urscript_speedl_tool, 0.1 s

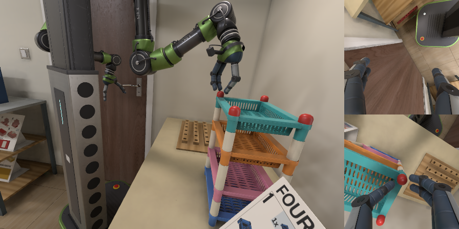R 183 70 562, -3 100 6, -39 -6 92, 30, tips 0 -23 144, 12 24 145, -12 24 145. L -384 245 1104, 21 96 20, -68 29 -67, 126, tips 0 75 145, 12 -74 147, -12 -74 147. Base. Camera 437, 2 31 95, 100 -8 0

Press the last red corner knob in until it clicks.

speedl(in_tool([0.002, 0.004, 0.025, 0.00, 0.00, 0.00]), a=5) # right
rq_move(196) # right
set_thumb([0.000, -0.099, 0.024]) # right
set_index([0.000, 0.068, 0.017]) # right
set_middle([0.000, 0.058, 0.017]) # right
speedl(in_tool([0.000, 0.000, 0.000, 0.00, 0.00, 0.00]), a=5) # left
rq_move(0) # left
set_thumb([0.000, 0.000, 0.000]) # left
set_index([0.000, 0.000, 0.000]) # left
set_middle([0.000, 0.000, 0.000]) # left
set_base([0.000, 0.000, 0.00])
